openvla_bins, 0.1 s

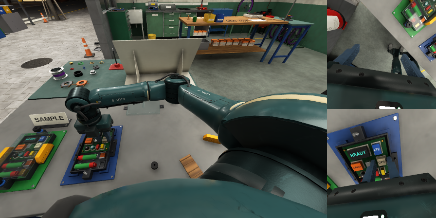R -247 123 505, 0 72 70, 99 -8 7, 28. L -568 185 156, 0 72 69, 80 -42 43, 110. Base. Head -37 44. Camera 479, 0 -72 -69

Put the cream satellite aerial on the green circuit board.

128 128 128 128 128 128 55 128 128 128 128 128 128 255 128 128 128 128 128
